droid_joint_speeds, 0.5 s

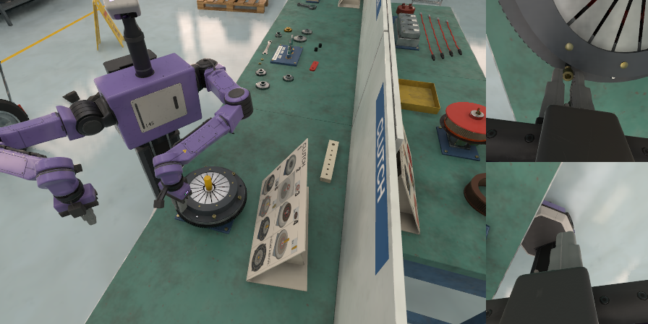R joints 169 80 23 120 -35 -118 85, 400 -370 211, -1 1 -100, -20 -98 0, 0. L joints 95 -2 83 78 -51 -102 -135, 445 -117 110, -1 0 -100, 91 41 0, 12. Torso joints 761. Base. Camera 1044 -258 927, -57 39 -73, 59 81 -2

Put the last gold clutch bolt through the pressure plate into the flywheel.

[-0.01, -0.01, 0.00, 0.00, 0.00, 0.01, -0.01, 1.00, -0.06, 0.00, 0.00, -0.01, -0.06, 0.02, -0.01, 1.00, 0.000, 0.000, 0.000, 0.000]
